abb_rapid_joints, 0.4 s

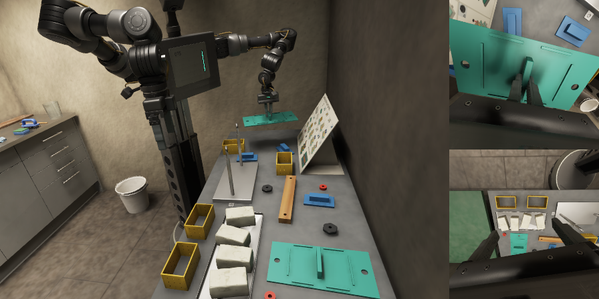R joints 133 47 -136 99 -73 26 90, 508 -429 1218, 0 0 -100, -70 72 0, 110. L joints 90 59 -118 142 -71 -22 -56, 303 349 994, 0 0 -100, -71 -70 0, 11. Torso joints 884. Base. Camera 1117 -777 1486, -66 61 -44, 72 68 -13
T_ROB_R: MoveAbsJ [133.3,46.7,-136.4,99.2,-73.5,25.6,90.3], vmax, fine, tool0;
T_ROB_R: g_MoveTo 110.0;
T_ROB_L: MoveAbsJ [90.1,58.9,-118.5,141.8,-71.4,-22.0,-56.2], vmax, fine, tool0;
T_ROB_L: g_MoveTo 11.5;
Set_torso [884.3];
Set_base [0.0,0.0,0.0];

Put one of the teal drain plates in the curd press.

T_ROB_R: MoveAbsJ [133.4,46.8,-136.4,99.3,-73.5,25.5,90.3], vmax, fine, tool0;
T_ROB_L: MoveAbsJ [104.8,42.2,-116.7,141.1,-71.0,-5.7,-19.8], vmax, fine, tool0;
T_ROB_L: g_MoveTo 0.3;
